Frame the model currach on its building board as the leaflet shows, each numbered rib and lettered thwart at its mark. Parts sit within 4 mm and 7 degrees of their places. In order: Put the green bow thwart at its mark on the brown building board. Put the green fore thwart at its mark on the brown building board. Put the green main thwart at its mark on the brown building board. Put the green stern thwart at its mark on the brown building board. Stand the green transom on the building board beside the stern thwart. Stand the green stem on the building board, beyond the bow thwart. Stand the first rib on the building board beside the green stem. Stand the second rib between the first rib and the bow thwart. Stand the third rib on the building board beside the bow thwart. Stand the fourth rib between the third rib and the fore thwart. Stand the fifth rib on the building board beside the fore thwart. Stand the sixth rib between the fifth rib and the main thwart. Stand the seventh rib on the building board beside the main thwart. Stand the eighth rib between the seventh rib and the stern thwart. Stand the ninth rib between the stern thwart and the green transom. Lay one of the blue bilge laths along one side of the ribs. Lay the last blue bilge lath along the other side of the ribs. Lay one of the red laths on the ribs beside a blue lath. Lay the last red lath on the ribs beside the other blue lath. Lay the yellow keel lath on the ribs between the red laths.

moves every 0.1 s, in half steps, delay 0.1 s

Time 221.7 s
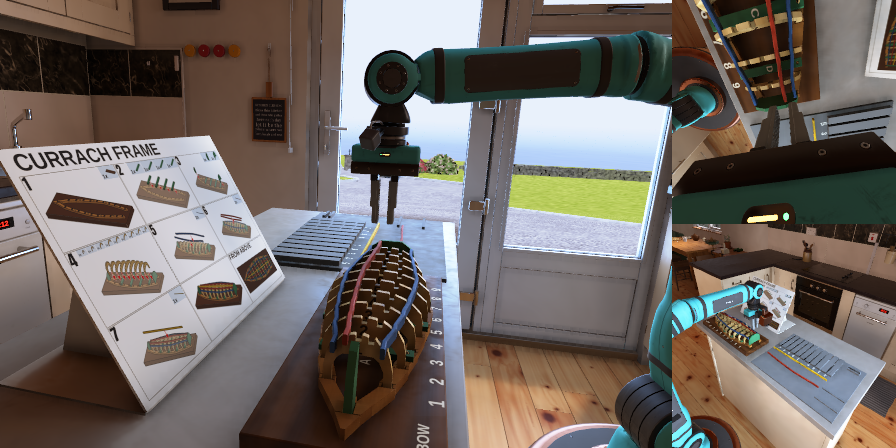C513 R522545442500600499402500520015

R536530633502502499500
R538532632
R537532630503504501500
R537534630
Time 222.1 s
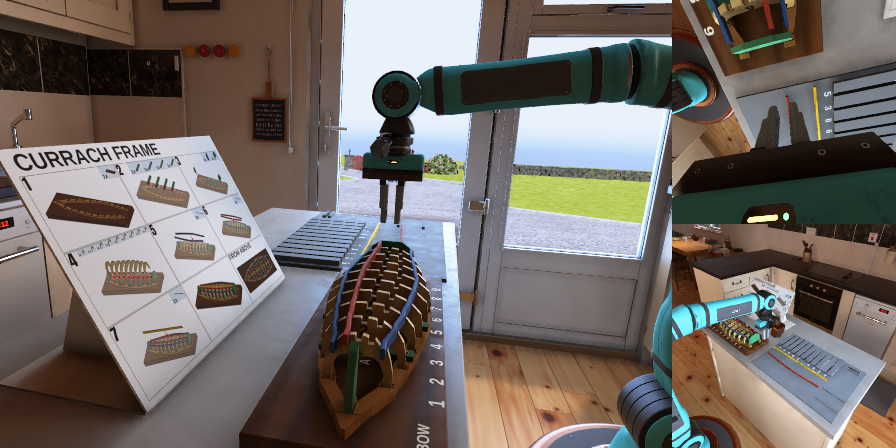C513 R529550465500600499402500521015

R537536630
R534538629502502499500
R535540626502502499500
R534542622
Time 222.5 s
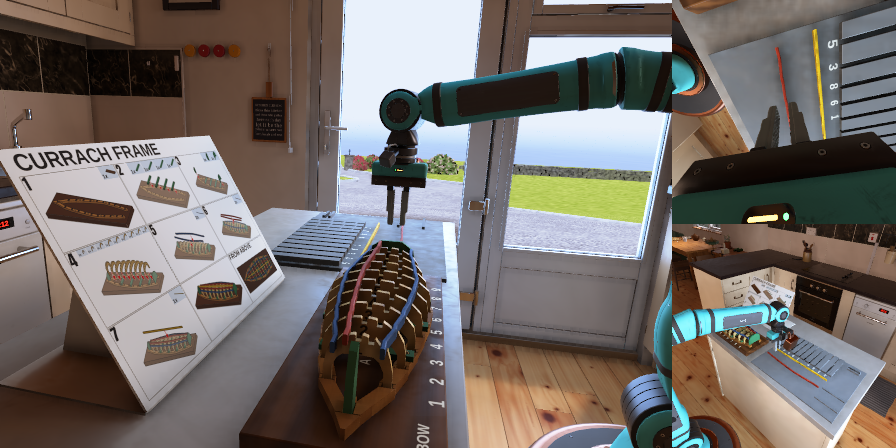C513 R535556488500600499403500523015

R532544614503502501500
R527544594
R520540572503502501500
R513532544
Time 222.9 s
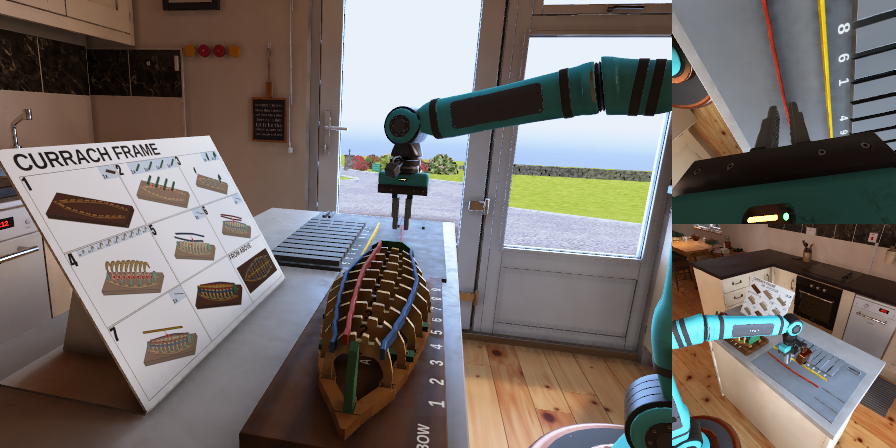C513 R540564508500600499403500524015

R508520521
R503510505
hold
hold
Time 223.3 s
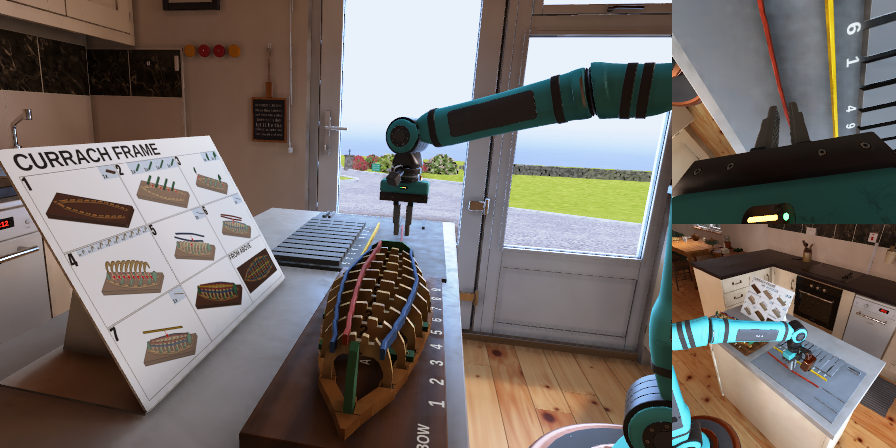C513 R542569514500600500403500524015

R502498499
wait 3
R500498496
hold
R501498495
